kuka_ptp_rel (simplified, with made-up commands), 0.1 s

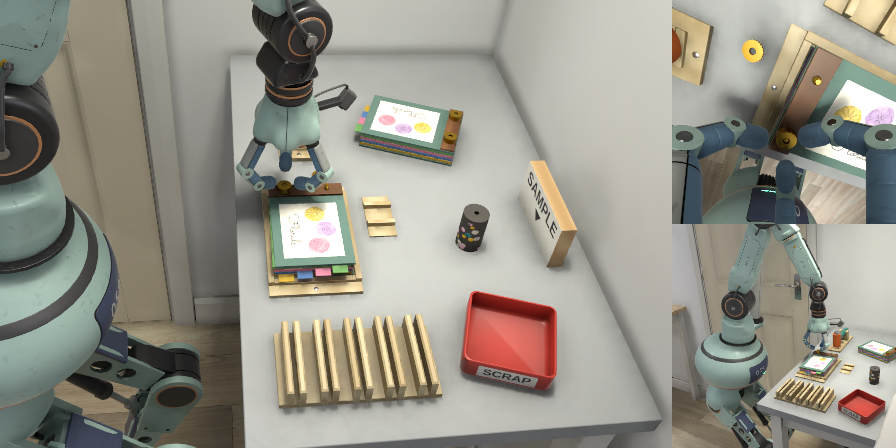R joints -17 9 136 -6 26 119, 285 94 852, -1 0 -100, -13 -99 0, 30, tips 0 -23 132, 21 10 132, -19 13 132. Torso joints 213. Base. Camera 199 -667 1558, 15 68 -72, 99 -14 7

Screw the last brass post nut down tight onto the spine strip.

PTP_REL {A1 -0.44, A2 -0.42, A3 -0.95, A4 -0.06, A5 1.39, A6 -8.26}
GRIP(31.6)
SET_middle({middle_x 0.1, middle_y -1.3, middle_z 1.0})
